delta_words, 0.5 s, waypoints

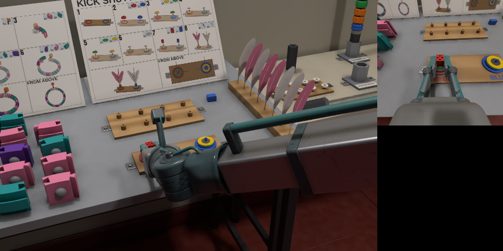R -99 545 774, -30 37 88, 95 0 33, 16. Base. Camera 585, -1 53 85, 100 3 0

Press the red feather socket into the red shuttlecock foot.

R right 0 tipaway 0 open 15 B499500500
